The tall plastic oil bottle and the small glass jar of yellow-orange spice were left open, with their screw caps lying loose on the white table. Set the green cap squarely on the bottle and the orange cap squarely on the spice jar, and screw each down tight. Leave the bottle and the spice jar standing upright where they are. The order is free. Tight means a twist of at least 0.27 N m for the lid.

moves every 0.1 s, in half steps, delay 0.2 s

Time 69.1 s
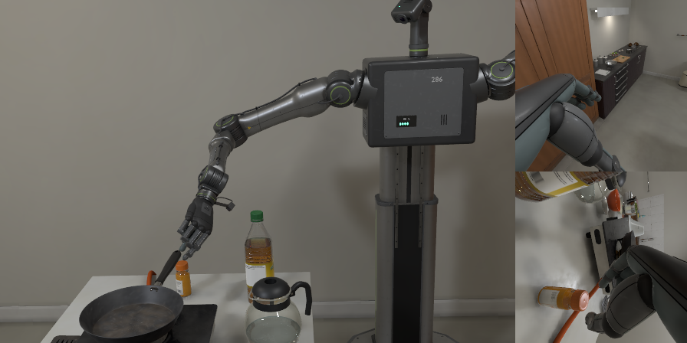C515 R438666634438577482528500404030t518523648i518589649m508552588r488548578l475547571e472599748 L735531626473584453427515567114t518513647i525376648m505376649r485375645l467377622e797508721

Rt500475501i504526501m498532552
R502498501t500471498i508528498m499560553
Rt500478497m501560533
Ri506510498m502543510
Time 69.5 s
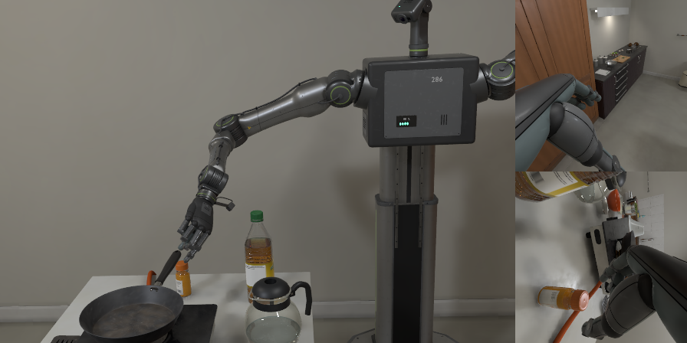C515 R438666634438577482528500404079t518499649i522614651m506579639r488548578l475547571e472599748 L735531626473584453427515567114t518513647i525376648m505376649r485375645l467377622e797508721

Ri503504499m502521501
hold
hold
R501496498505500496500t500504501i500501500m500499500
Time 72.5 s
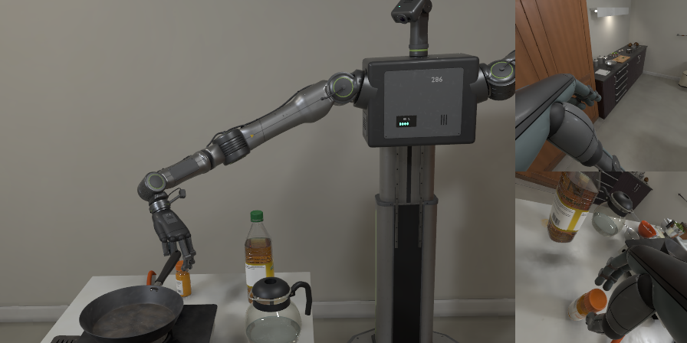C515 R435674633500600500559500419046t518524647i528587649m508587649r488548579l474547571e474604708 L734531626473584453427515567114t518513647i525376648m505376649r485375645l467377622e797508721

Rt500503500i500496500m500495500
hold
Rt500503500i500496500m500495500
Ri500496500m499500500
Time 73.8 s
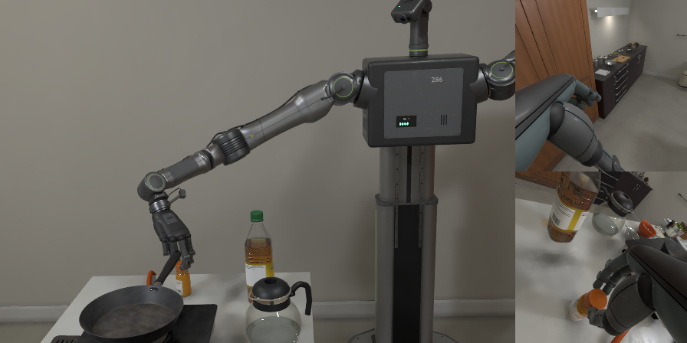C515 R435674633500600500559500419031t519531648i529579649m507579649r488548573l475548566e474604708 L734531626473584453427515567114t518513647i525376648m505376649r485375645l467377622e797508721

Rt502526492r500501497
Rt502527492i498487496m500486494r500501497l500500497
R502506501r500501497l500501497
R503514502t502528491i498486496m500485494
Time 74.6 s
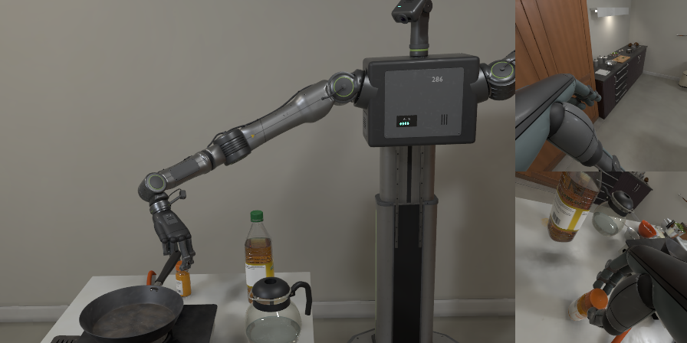C515 R435675633500600500558500419030t518531647i528578649m507578648r488550567l474549561e475604707 L735531627473584453427515567114t518513647i525376648m505376649r485375645l467377622e797508721

R499522504501558498500t503533489r500501499
R499520504501568498500
R499520504498568499500
R499520504498566499500
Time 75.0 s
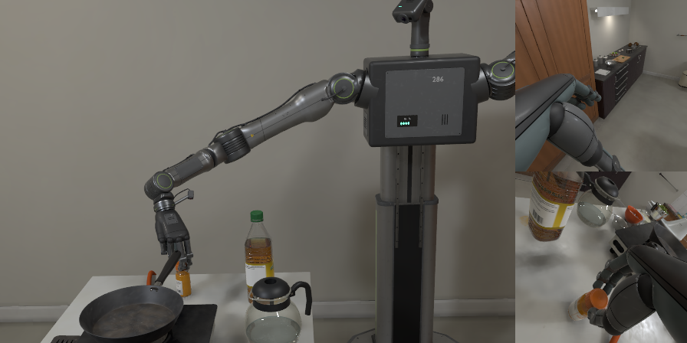C515 R435675633500600501532501405030t518530648i528578649m507578648r488551567l474550561e473605719 L736531627473584453427514567114t518513647i525376648m505376649r485375645l467377622e797508721

R499520504498562499500
R499520504498560499500
R499520504498558499500
R499520504500556500500
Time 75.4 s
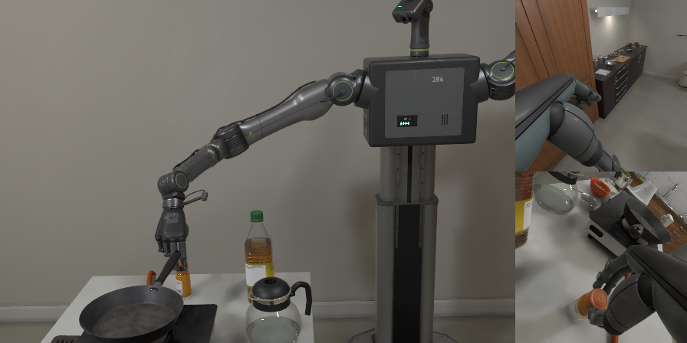C515 R435675633500600501494501400030t518530648i528578649m507578648r488551567l474550561e472604730 L735531627473584453427514567114t518513647i525376648m505376649r485375645l467377622e796508721

R499520504500554500500
R501520503500554500500
R499520504500554500500
R499520504500558500500
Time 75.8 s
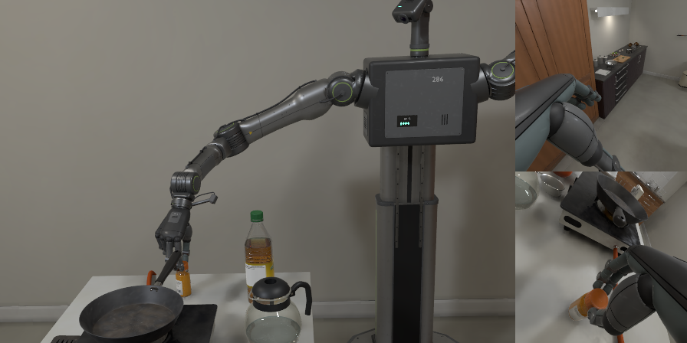C515 R435675633500600500462500408030t518530648i528578649m507578648r488551567l474550561e473604734 L735531627473584453427514567114t518513647i525376648m505376649r485375645l467377622e796508721

R499520504501564498500
R499520504500572500500
R499520504500582500500
R499518504500590500500
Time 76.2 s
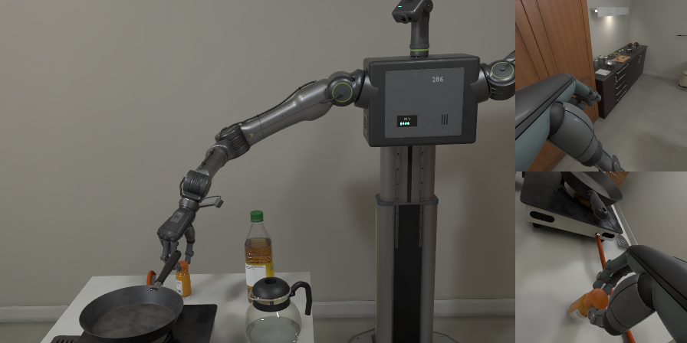C515 R435675633500600500430500428030t517531647i528578649m507578648r488551567l474550561e474607734 L735531627473584453427515567114t518513647i525376648m505376649r485375645l467377622e796508721

R499518504501598498500
R499518504501604498500
R499518504501606498500
R499518504503608499500
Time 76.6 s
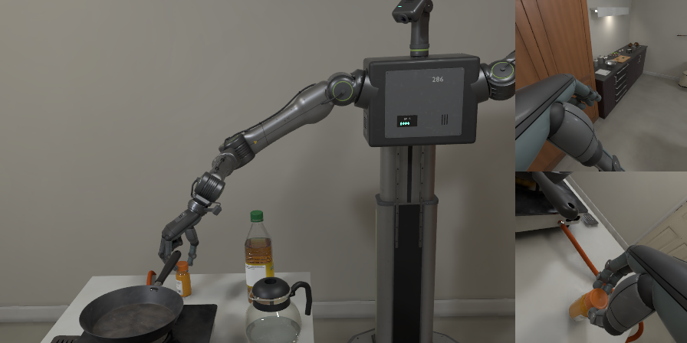C515 R435675633500600499403500477030t517531647i528578649m507578648r488551567l474550561e479616724 L735531627473584453427515567114t518513647i525376648m505376649r485375645l467377622e796508721

R499518504503608499500
R502518504503604499500
R502518504503592499500
R502516504503574499500
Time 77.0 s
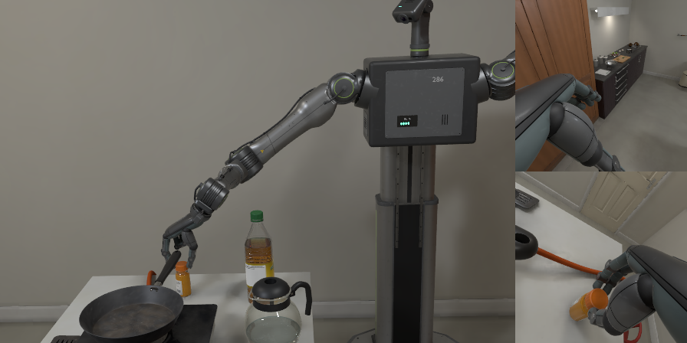C515 R434675633500600499409500541030t517531648i528578649m507578648r488551567l474550561e485622705 L736531626473584453427514567114t518513647i525376648m505376649r485375645l467377622e796508721

R501510506503546499500
R501504506503518499500
R501500506501500498500
R501496506501494498500
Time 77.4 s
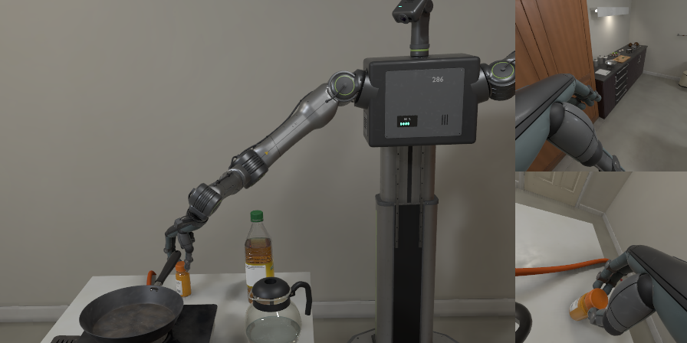C515 R435675633499600500427500568030t518531648i528578649m507578649r488551567l474550561e488621694 L735531626473584453427514567114t518513647i525376648m505376649r485375645l467377622e797508721

R501496506501494498500
hold
hold
R502498501t502531490
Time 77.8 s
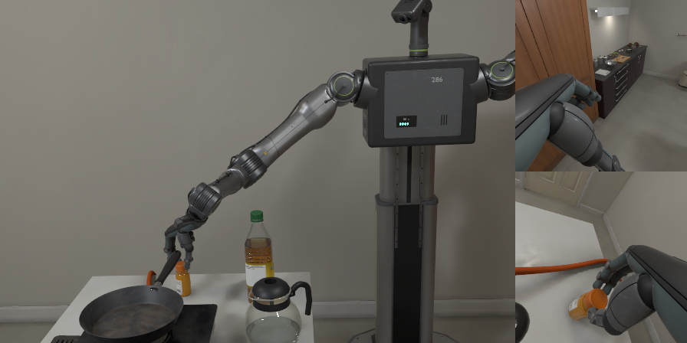C515 R435675633500600500424500566030t518531648i528579649m507579649r488551567l474550561e487621696 L735531626473584453427515567114t518513647i525376648m505376649r485375645l467377622e797508721

Rt501515496i499493498m500492497
Rt501500500i500501500m500499500
Rt500499500m500501500
Ri500501500
Rt499500500m500501500
Rt500499500i500501500m500501500
Rt500496500i500505500m500506500r500499501l500500501
Rt500492500i499510500m500511500r500497504l500499502
Rt500493500m500509500r500498504l501498506
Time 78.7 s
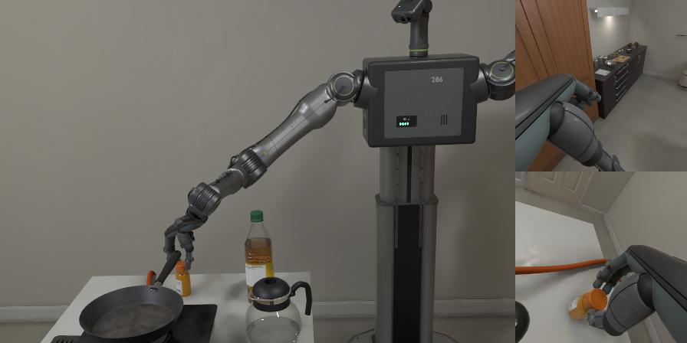C515 R435675633500600500424500566036t518528648i529581649m507581649r488551567l474550561e487621695 L735531626473584453427515567114t518513647i525376648m505376649r485375645l467377622e797508721

Rt500496500i500505500m500504500r500498507l500498504
Ri500501500r500499506l501497504
Rr500500503l501498504
R501496503t500501500r500500502
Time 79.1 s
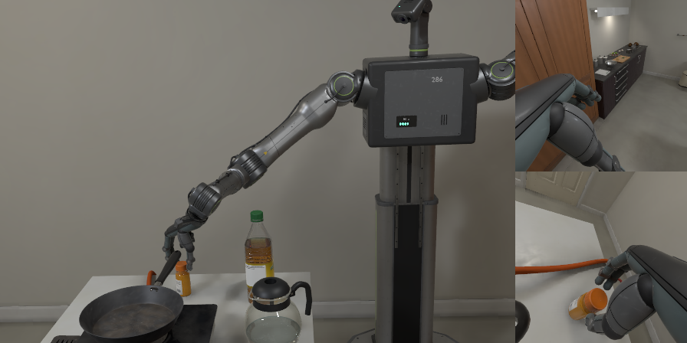C515 R435675633500600500424500565052t518521648i528590649m507591649r488548573l474547566e487621695 L735531626473584453427515567114t518513647i525376648m505376649r485375645l467377622e797508721

Rr500500503
R501494503499482502500l500501502
R502496501499456502500
R501496503500424500500r500500501
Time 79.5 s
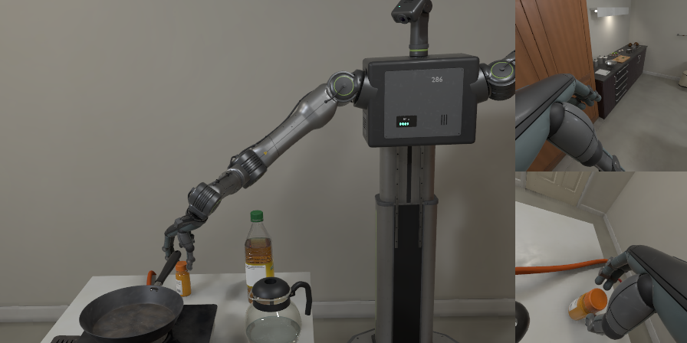C515 R435675633500600500424500565051t518521648i528590649m507590649r488548577l475545569e487621696 L735531626473584453427515567114t518513647i525376648m505376649r485375645l467377622e797508721

R501498503500398500500
R501496503498382499500
R503498502498378499500
R503496502498382499500
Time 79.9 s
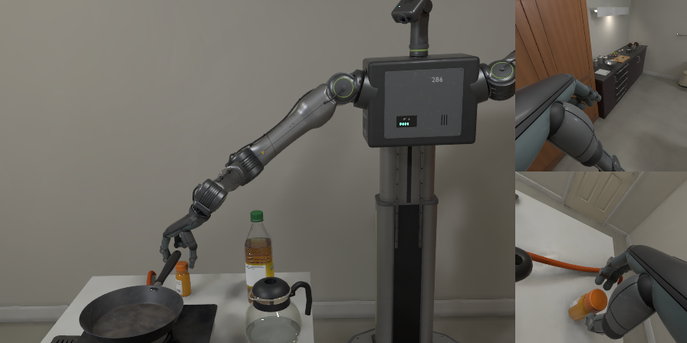C515 R434675633500600501403500523051t518521648i528590649m507590649r488548578l474546571e482620714 L735531626473584453427514567114t518513647i525376648m505376649r485375645l467377622e797509721

R503496502497390501500
R503496499496400499500
R502496501497410498500
R502496501497420498500
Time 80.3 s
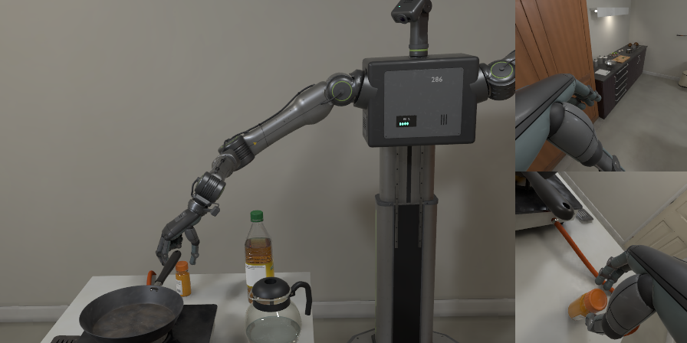C515 R435675633500600502411501453051t518522648i528590649m507590649r488548578l474546571e475610731 L735531626473584453427515567114t518513647i525376648m505376649r485375645l467377622e797508721

R501494503497430501500
R499494502497438501500
R499496502497442501500
R499496502498444499500
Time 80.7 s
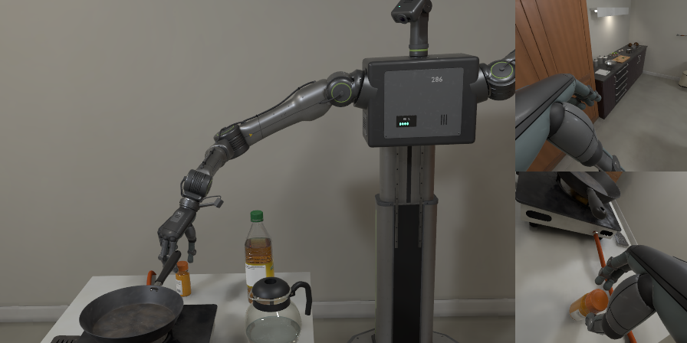C515 R435675633500600501444501417051t518522648i528590649m507590649r488548578l474546571e473604735 L734531626473584453427515567114t518513647i525376648m505376649r485375645l467377622e796508721

R499496502498446499500
R500496500498446499500
R502496501498446499500
R502496501498444499500
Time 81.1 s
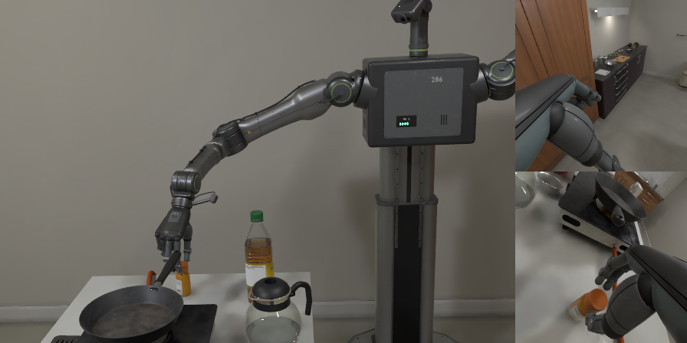C515 R435675633500600501475501403051t518522648i528590649m507590649r488548578l474546571e472602733 L734531626473584453427515567114t518513647i525376648m505376649r485375645l467377622e797508721

R502496501498442499500
R502496501498440499500
R503496502499442502500
R503496502499448502500
